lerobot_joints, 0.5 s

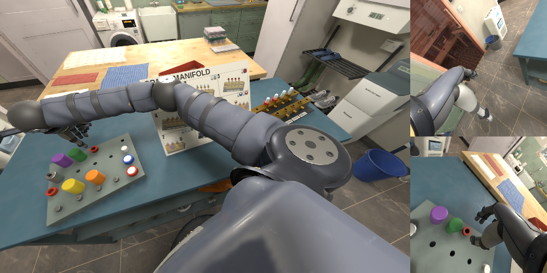R joints 85 2 -86 69 48 -85 79, 645 55 101, -1 0 -100, 98 -20 -1, 39, tips 15 20 125, 24 74 125, 6 73 125, -10 41 66, -21 39 59. L joints 58 134 -55 123 97 -54 30, 297 558 239, 0 0 -100, -88 -48 0, 96, tips 15 12 123, 21 -106 124, 4 -106 125, -13 -107 122, -28 -104 102. Torso joints 675. Base. Head -45 52. Camera 103 -52 519, 43 -43 -79, -71 -70 0
{"right_j1.pos": 84.9, "right_j2.pos": 1.7, "right_j3.pos": -85.5, "right_j4.pos": 68.5, "right_j5.pos": 47.9, "right_j6.pos": -85.0, "right_j7.pos": 79.2, "right_grip.pos": 40, "right_thumb_x.pos": 14.8, "right_thumb_y.pos": 19.9, "right_thumb_z.pos": 124.7, "right_index_x.pos": 23.9, "right_index_y.pos": 73.8, "right_index_z.pos": 125.4, "right_middle_x.pos": 6.3, "right_middle_y.pos": 73.3, "right_middle_z.pos": 125.0, "right_ring_x.pos": -9.6, "right_ring_y.pos": 40.7, "right_ring_z.pos": 66.3, "right_little_x.pos": -21.3, "right_little_y.pos": 39.2, "right_little_z.pos": 59.4, "left_j1.pos": 57.9, "left_j2.pos": 134.2, "left_j3.pos": -54.7, "left_j4.pos": 122.7, "left_j5.pos": 96.5, "left_j6.pos": -53.7, "left_j7.pos": 29.8, "left_grip.pos": 100, "left_thumb_x.pos": 15.1, "left_thumb_y.pos": 12.0, "left_thumb_z.pos": 123.1, "left_index_x.pos": 21.1, "left_index_y.pos": -105.7, "left_index_z.pos": 124.2, "left_middle_x.pos": 4.0, "left_middle_y.pos": -106.2, "left_middle_z.pos": 125.3, "left_ring_x.pos": -12.5, "left_ring_y.pos": -106.9, "left_ring_z.pos": 121.5, "left_little_x.pos": -28.1, "left_little_y.pos": -104.4, "left_little_z.pos": 102.2, "t1.pos": 674.9, "forward.pos": 0.0, "left.pos": 0.0, "turn_left.pos": 0.0, "pan.pos": -45.3, "tilt.pos": 52.5}

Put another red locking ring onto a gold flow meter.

{"right_j1.pos": 83.9, "right_j2.pos": 1.6, "right_j3.pos": -85.9, "right_j4.pos": 68.2, "right_j5.pos": 46.9, "right_j6.pos": -83.9, "right_j7.pos": 79.5, "right_grip.pos": 40, "right_thumb_x.pos": 14.9, "right_thumb_y.pos": 19.9, "right_thumb_z.pos": 124.8, "right_index_x.pos": 24.3, "right_index_y.pos": 73.8, "right_index_z.pos": 125.4, "right_middle_x.pos": 6.2, "right_middle_y.pos": 73.1, "right_middle_z.pos": 124.9, "right_ring_x.pos": -9.6, "right_ring_y.pos": 40.8, "right_ring_z.pos": 65.9, "right_little_x.pos": -21.1, "right_little_y.pos": 39.1, "right_little_z.pos": 59.3, "left_j1.pos": 57.9, "left_j2.pos": 134.2, "left_j3.pos": -54.7, "left_j4.pos": 122.7, "left_j5.pos": 96.5, "left_j6.pos": -53.8, "left_j7.pos": 29.8, "left_grip.pos": 100, "left_thumb_x.pos": 15.1, "left_thumb_y.pos": 12.0, "left_thumb_z.pos": 123.1, "left_index_x.pos": 21.1, "left_index_y.pos": -105.7, "left_index_z.pos": 124.2, "left_middle_x.pos": 4.0, "left_middle_y.pos": -106.2, "left_middle_z.pos": 125.3, "left_ring_x.pos": -12.5, "left_ring_y.pos": -106.9, "left_ring_z.pos": 121.5, "left_little_x.pos": -28.1, "left_little_y.pos": -104.4, "left_little_z.pos": 102.2, "t1.pos": 674.9, "forward.pos": 0.0, "left.pos": 0.0, "turn_left.pos": 0.0, "pan.pos": -45.3, "tilt.pos": 52.5}
